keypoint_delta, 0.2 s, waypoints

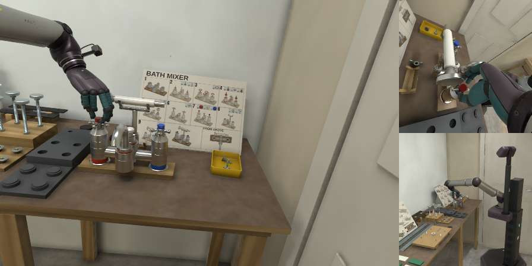R -262 243 661, 6 100 3, 87 -4 -50, 34, tips 14 22 124, 24 71 126, 6 71 126, -9 40 62, -21 39 57. Base. Camera 407, 4 36 93, 99 -12 0

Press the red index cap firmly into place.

R500500500496499501504499497t500499500i500500500m500500500r500501501l500500503 B500500500
